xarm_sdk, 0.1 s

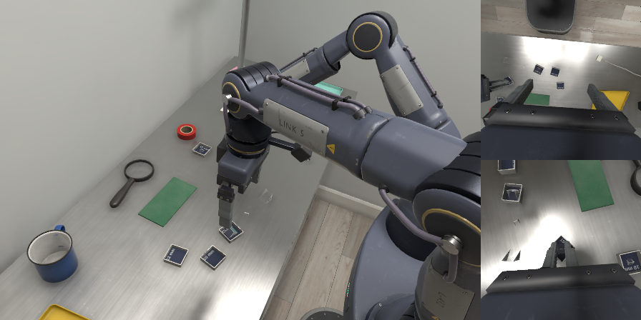R 558 -149 38, 10 49 -87, 98 -21 0, 14. L 426 130 278, 0 0 -100, 0 100 0, 110. Camera 275 555 780, 26 -69 -68, -91 -42 8
right.set_servo_cartesian([558.4, -148.8, 38.3, 179.9, -29.9, 78.2])
right.set_gripper_position(112)
left.set_servo_cartesian([426.1, 130.0, 278.1, 180.0, -0.1, -180.0])
left.set_gripper_position(850)

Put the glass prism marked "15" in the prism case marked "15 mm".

right.set_servo_cartesian([558.7, -148.6, 34.3, 179.9, -29.9, 78.1])
right.set_gripper_position(93)
left.set_servo_cartesian([426.2, 130.1, 278.1, 180.0, -0.1, -180.0])
